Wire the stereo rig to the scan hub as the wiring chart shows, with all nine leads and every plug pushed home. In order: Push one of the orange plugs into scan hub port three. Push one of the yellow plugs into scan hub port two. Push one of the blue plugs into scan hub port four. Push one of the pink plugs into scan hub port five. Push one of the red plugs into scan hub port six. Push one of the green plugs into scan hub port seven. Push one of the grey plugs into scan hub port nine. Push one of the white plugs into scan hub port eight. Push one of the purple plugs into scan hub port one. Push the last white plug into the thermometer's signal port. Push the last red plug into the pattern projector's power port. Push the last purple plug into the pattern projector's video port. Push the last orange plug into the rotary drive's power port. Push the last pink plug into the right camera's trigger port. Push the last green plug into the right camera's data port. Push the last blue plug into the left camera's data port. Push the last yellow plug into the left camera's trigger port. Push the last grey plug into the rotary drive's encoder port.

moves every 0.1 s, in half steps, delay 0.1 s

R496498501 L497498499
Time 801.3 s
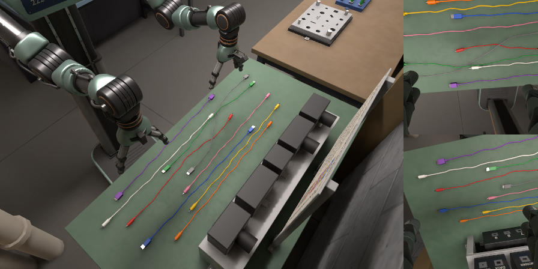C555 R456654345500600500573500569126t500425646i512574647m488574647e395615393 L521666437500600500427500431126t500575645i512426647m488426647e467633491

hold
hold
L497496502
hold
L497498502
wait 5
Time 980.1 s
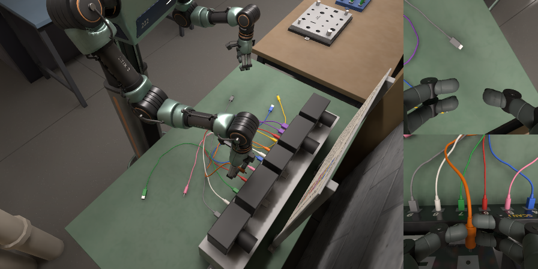C555 R529696353505600500560498580005t500488628i512509630m488511631e456651389 L543693483500600500479500598026t500522630i512479630m488479630e480655528

hold
hold
hold
hold
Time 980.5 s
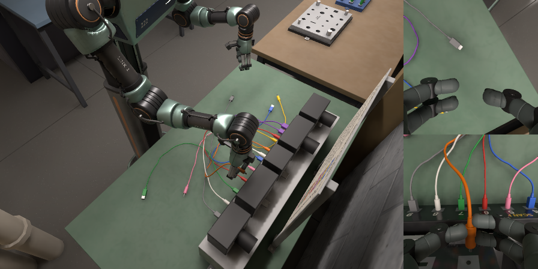C555 R529696353505600499560497580005t500488628i512509630m488511631e456651389 L543693483500600500479500598026t500522630i512479630m488479630e480655528

R496500498
hold
R496498498
hold
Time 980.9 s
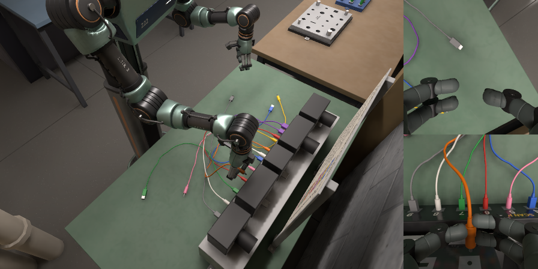C555 R529696352505600500560497580005t500488628i512509630m488511631e456651389 L543693483500600500479500598026t500522630i512479630m488479630e480655528

hold
hold
R504498495
R511498488
R513498487
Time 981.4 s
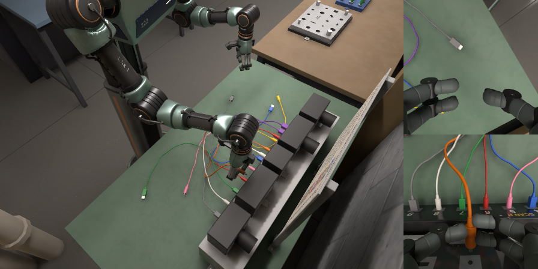C555 R529696352505600499560497580005t500488628i512509630m488511631e456651388 L543693483500600500479500598026t500522630i512479630m488479630e480655528

R512498489
R511498491
R509496492
R509496492
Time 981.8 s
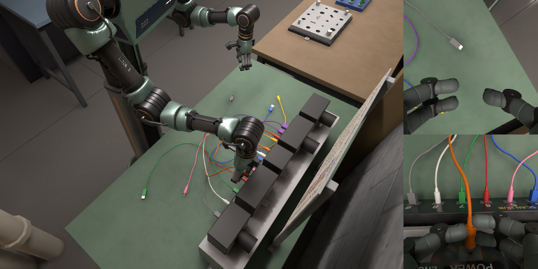C555 R532696349505600500560497580005t500488628i512509630m488511631e459649385 L543693483500600500479500598026t500522630i512479630m488479630e480655528

R512496489
R513494487
R516494484
R519494482
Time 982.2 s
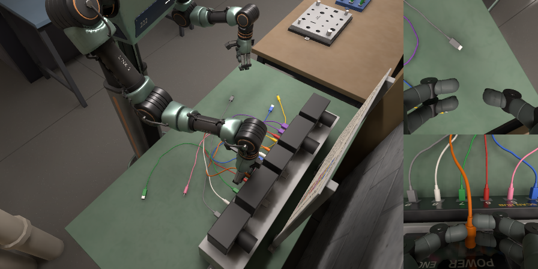C555 R533696348505600500560497580005t500488628i512509630m488511631e461648384 L542693484500600500479500598026t500522630i512479630m488479630e480655528

R521492481
R518492483
hold
R514494488
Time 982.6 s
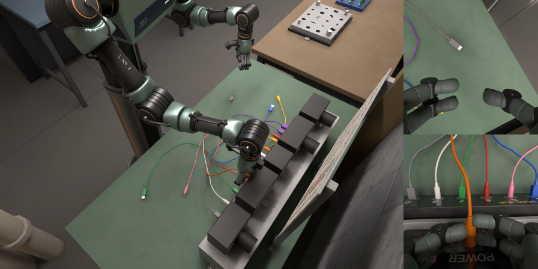C555 R534696347504600500560497580005t500488628i512509630m488511631e462647382 L542693484501600500479500598026t500522630i512479630m488479630e480655528

R507496493
R502498496
R500498500
hold
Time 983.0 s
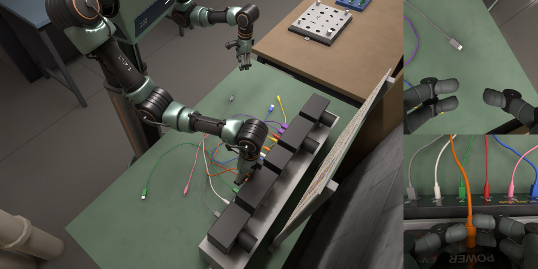C555 R534696347505600500560497580005t500488628i512509630m488511631e461648383 L542693483500600500479500598026t500522630i512479630m488479630e480655528

hold
R502498499
hold
Rt500513492i500488493m500486492
R500498500t500509495i500493496m500491495
Rt500500499i500502499m500500498
Rt500494501i500508500m500506499
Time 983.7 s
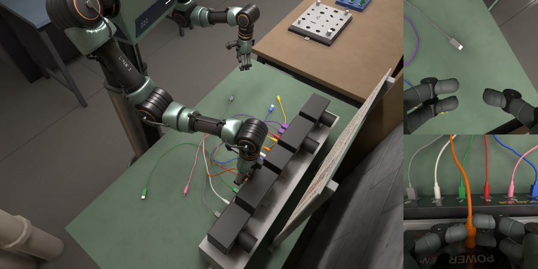C555 R534696347505600499560497580005t500488628i512509630m488511631e461648384 L543693483500600500479500598026t500522630i512479630m488479630e480655528

R498496501t500493501i500509500m500507499
R492486506500502500500t500494502i500507501m500507500
R482476512500506500500t500497501i500503501m500503501
R461466528500520500500
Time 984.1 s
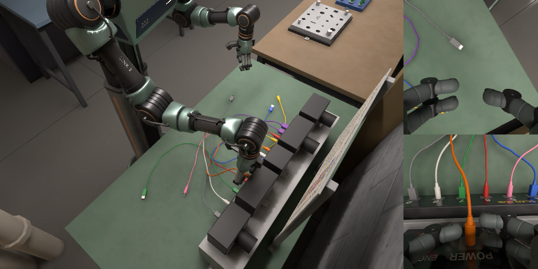C555 R534694348505600499561497579020t500481630i512518630m488518630e460648384 L543693483500600500479500598026t500522630i512479630m488479630e480655528

R438462544500536500500t500501500
R416480539500548500500t500501500m500499500
R400502523503556501500
R395524505503560501500
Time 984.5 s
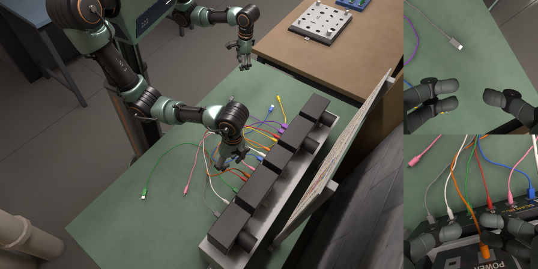C555 R519689356506600498581497558019t500481630i512518631m488518631e451654392 L543693484500600500479500598026t500522630i512479630m488479630e480655528

R398538491503562501500
R409554486503560501500
R417566488502560499500
R421576490502560499500
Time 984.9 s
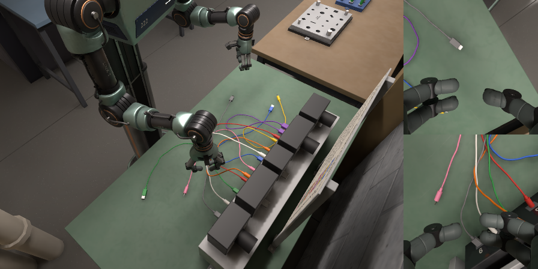C555 R498699354504600497599496516019t500482630i512518631m488518631e429658391 L543693483500600500479500598026t500522630i512479630m488479630e480655528

R430578492502556499500
R440584492502546499500
R452584493500534500500
R472564497499520498500
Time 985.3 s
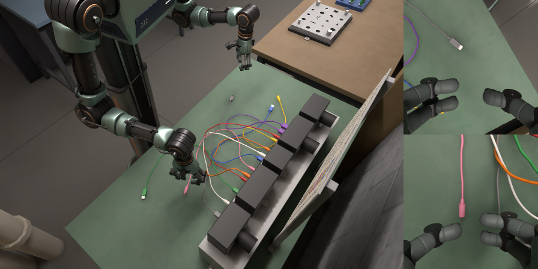C555 R484717352504600497597496477019t500482630i512518631m488517631e411657389 L543693483500600500479500598026t500522630i512479630m488479630e480655528

R490540499
R498518501
R498504501
R498498501500500500500
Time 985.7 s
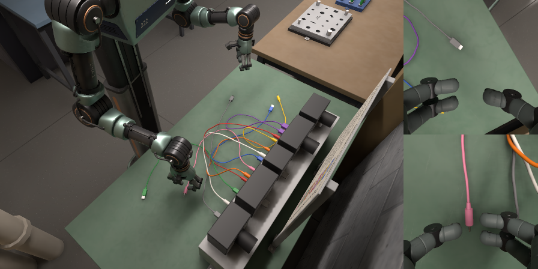C555 R482725352504600496596495472019t500482630i512518631m488517631e409656390 L543693483500600500479500598026t500522630i512479630m488479630e480655528

hold
Rt500499500i500501500m500501500
R498508501
R498520501500502500500
R498536501
R499546503
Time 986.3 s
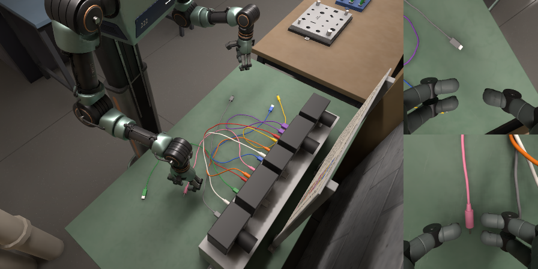C555 R481727352504600496596495471021t500481630i512519631m488518631e409656390 L543693483500600500479500598026t500522630i512479630m488479630e480655528

R499540503
R498526501
hold
R498502501
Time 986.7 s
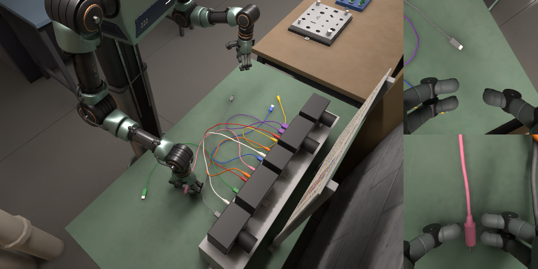C555 R482736352504600496596495471021t500481629i512519631m488518631e412657391 L543693483500600500479500598026t500522630i512479630m488479630e480655528

hold
hold
Rt500505501i500495500m500495500
hold
Ri500495500m500495500
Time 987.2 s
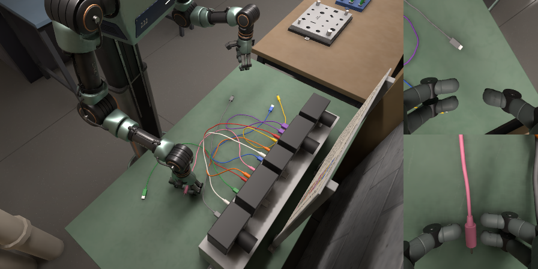C555 R482736352504600496596495471019t500482629i512518631m488518631e412657391 L543693483500600500479500598026t500522630i512479630m488479630e480655528

Rt500503501i500495500m500495500
Ri500495500m500495500
Rt500497501i500495500m500500499
Rt500498500i500499499m500499499
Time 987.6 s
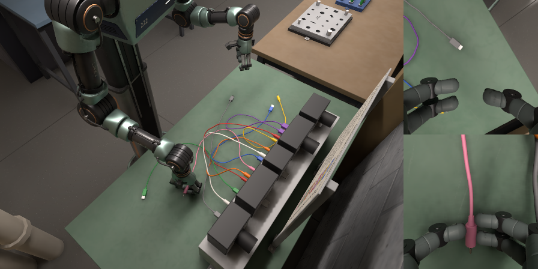C555 R482736352504600496596495471009t500486629i512512631m488512631e412657391 L543693483500600500479500598026t500522630i512479630m488479630e480655528

Rt500504497i500496497m500495497
Rt500511494i500493495m500490495
Rt500514492i500490494m500487494
Rt500513492i500489494m500488493
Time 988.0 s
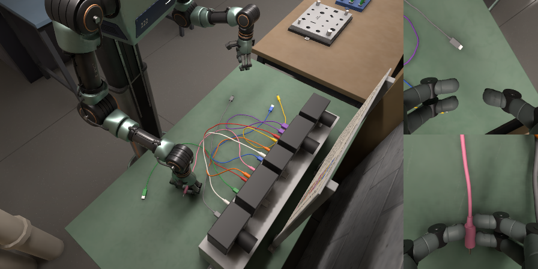C555 R482736352504600496596495471006t500487628i512510630m488511630e412657391 L543693483500600500479500598026t500522630i512479630m488479630e480655528

hold
Rm500487493
Rt500512493i500489494
hold
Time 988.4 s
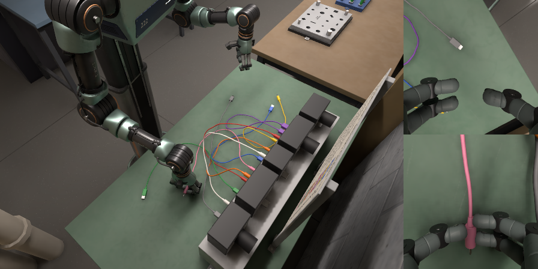C555 R482736352504600496596495471005t500488627i512509630m488511630e412657391 L543693483500600500479500598026t500522630i512479630m488479630e480655528

R497492499
R497478499500496500500
R499456498500484500500
R499432496500468500500
R503418486500456500500
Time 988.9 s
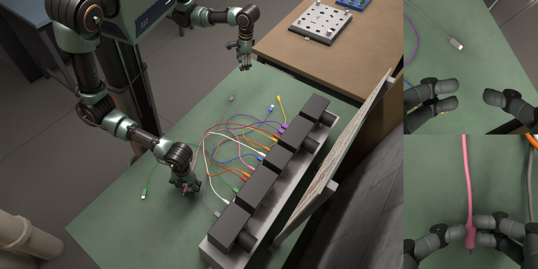C555 R482731352504600496597495476005t500488628i512509630m488511630e410657390 L543693483500600500479500598026t500522630i512479630m488479630e480655528

R504412471498446501500
R508416454499440503500
R510426440501440502500
R512434432501442502500
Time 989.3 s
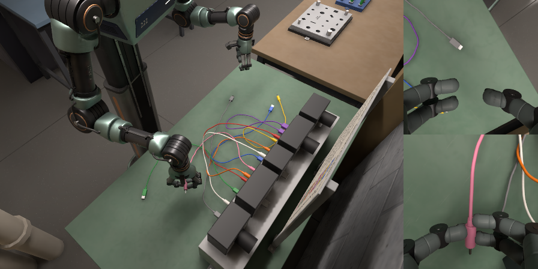C555 R483713346505600497599496515005t500488628i512509630m488511630e408654380 L543693483500600500479500598026t500522630i512479630m488479630e480655528

R514436428498440501500
R514438428498440501500
R514440428498442501500
R523454427500448500500
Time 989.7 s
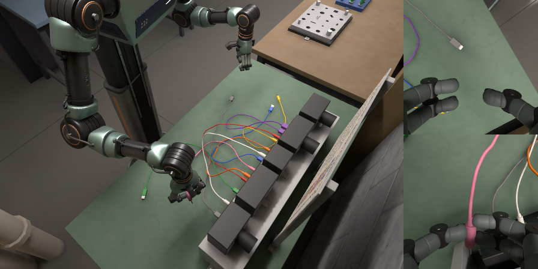C555 R486699330504600499582497557005t500488628i512509630m488511630e411648363 L543693483500600500479500598026t500522630i512479630m488479630e480655528

R535480426500456500500
R538502441498470501500
R530514463497484499500
R516512484
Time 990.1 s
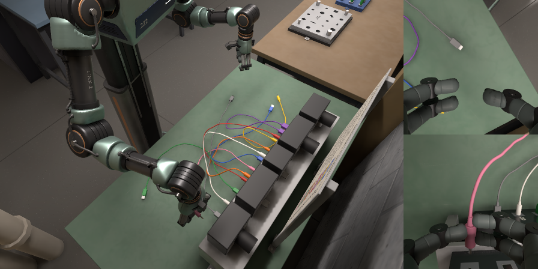C555 R493694315504600501559497580005t500488628i512509630m488511630e422644354 L543693483500600500479500598026t500522630i512479630m488479630e480655528

R503504498
hold
hold
hold
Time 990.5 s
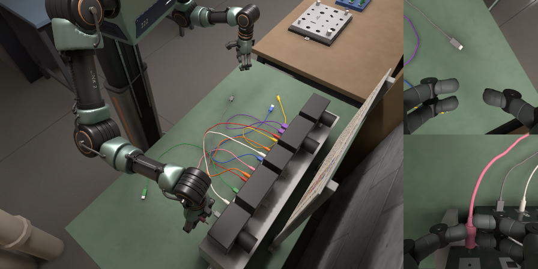C555 R495696312504600500558498582005t500488628i512509630m488511630e425644354 L543693483500600500479500598026t500522630i512479630m488479630e480655528

hold
R499498503
hold
hold
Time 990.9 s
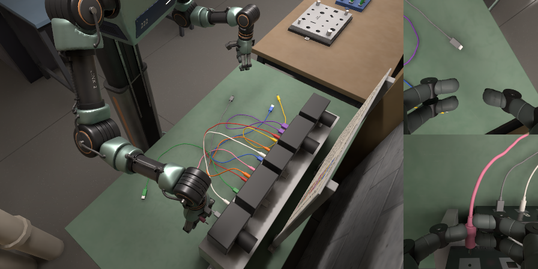C555 R495696312504600500558498582005t500488628i512509630m488511630e425645354 L543693483500600500479500598026t500522630i512479630m488479630e480655528

R499496503
hold
hold
R506498494501500502500
R512498489502500503500
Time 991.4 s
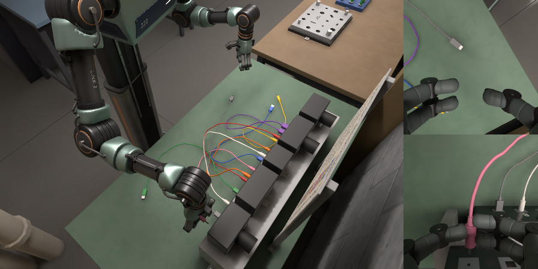C555 R495696312504600500558498582005t500488628i512509630m488511630e425645354 L543693483500600500479500598026t500522630i512479630m488479630e480655528

R514498488
R513498491
R512496492
R510496493
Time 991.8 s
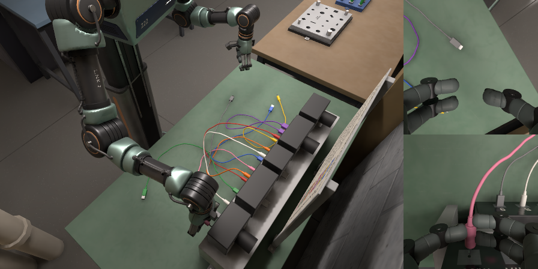C555 R499696310503600501558498582005t500488628i512509630m488511630e430644353 L543693483500600500479500598026t500522630i512479630m488479630e480655528

R509496492
R512496489
R517494489
R518494488
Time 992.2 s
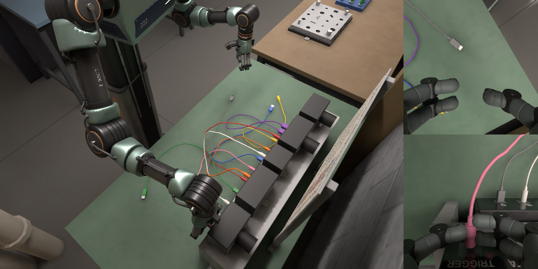C555 R500696308503600501558498581005t500488628i512509630m488511631e434643353 L542693483500600500479500598026t500522630i512479630m488479630e480655528

R521492484
R522490483
R520492487499498498500t500513492i500488494
hold
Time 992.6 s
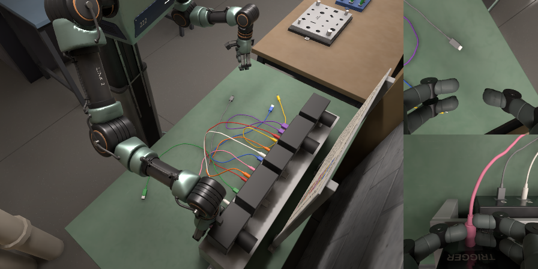C555 R502696307502600502558498581005t500488628i512509630m488510631e437642352 L542693484501600500479500598026t500522630i512479630m488479630e480655528

R515492490
R508496494
R503498498
R501498502
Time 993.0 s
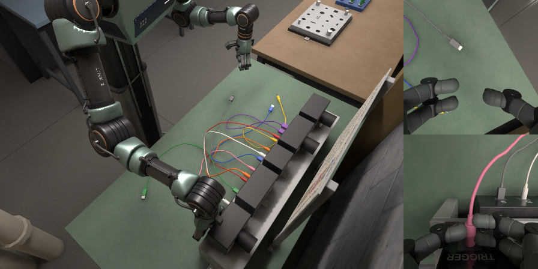C555 R502696307503600501557498582005t500488628i512509631m488510631e437642353 L542693483500600500479500598026t500522630i512479630m488479630e480655528

R501498502
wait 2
Rt500512493i500490494m500488494
R501498502t500505497i500497497m500496497
Rt500497500i500505499m500504499
R499494503t500494501i500508500m500507500
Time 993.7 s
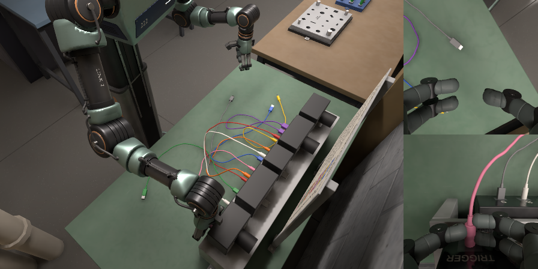C555 R502696307503600501557498582006t500487628i512510631m488511631e435643353 L543693483500600500479500598026t500522630i512479630m488479630e480655528

R493484507500502500500t500493501i500508500m500507500
R482474517500506500500t500495501
R457464533500518500500t500498500i500502500m500502500
R429466552502530499500
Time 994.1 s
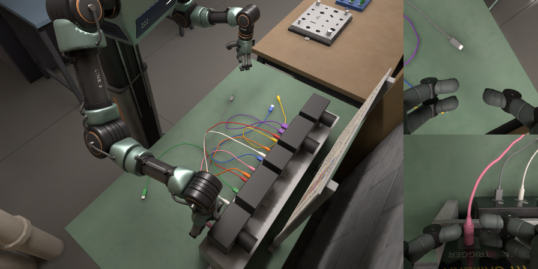C555 R499692309503600500560498580020t500481629i512518630m488518631e432643352 L543693483500600500479500598026t500522630i512479630m488479630e480655528

R410488567502542499500t500501500
R400516574502552499500
R400540574502556499500
R404554569502556499500
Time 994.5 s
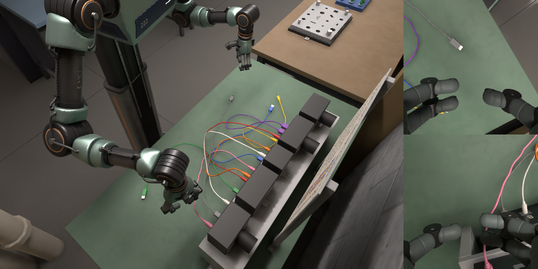C555 R480692324504600499583497555019t500481629i512518630m488518631e407641352 L542693483500600500479500598026t500522630i512479630m488479630e480655528

R409564566502556499500
R412570563503558498500
R416574561502556499500
R414578562502552499500
